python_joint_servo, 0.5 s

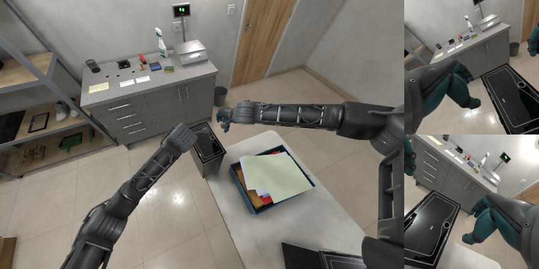R joints 106 49 -123 104 59 -45 65, 603 -221 437, 1 -1 -100, 99 11 1, 56, tips 15 11 124, 21 83 126, 4 83 125, -12 84 122. L joints 46 8 -54 96 10 -95 70, 573 -31 443, 6 -15 -99, -97 -24 -3, 52, tips 15 -13 125, 21 -80 125, 4 -81 125, -12 -83 122. Torso joints 580. Base. Head -14 57. Camera 228 -18 991, 52 -13 -84, -25 -97 0
right.servo_j([1.850, 0.863, -2.145, 1.813, 1.026, -0.793, 1.135])
right.gripper.move(0.056)
right.move_thumb(0.015, 0.011, 0.124)
right.move_index(0.021, 0.083, 0.126)
right.move_middle(0.004, 0.083, 0.125)
right.move_ring(-0.012, 0.084, 0.122)
left.servo_j([0.809, 0.146, -0.939, 1.680, 0.170, -1.650, 1.230])
left.gripper.move(0.052)
left.move_thumb(0.015, -0.013, 0.125)
left.move_index(0.021, -0.080, 0.125)
left.move_middle(0.004, -0.081, 0.125)
left.move_ring(-0.012, -0.083, 0.122)
torso.move(0.580)
base.move(0.000, 0.000, 0.000)
head.move(-0.251, 0.999)

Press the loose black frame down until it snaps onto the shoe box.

right.servo_j([1.699, 0.814, -2.137, 1.701, 0.945, -0.683, 1.143])
right.gripper.move(0.057)
left.servo_j([0.736, 0.117, -0.983, 1.558, 0.099, -1.545, 1.290])
left.gripper.move(0.057)
left.move_thumb(0.015, -0.010, 0.125)
left.move_index(0.021, -0.083, 0.125)
left.move_middle(0.004, -0.083, 0.125)
left.move_ring(-0.013, -0.083, 0.122)
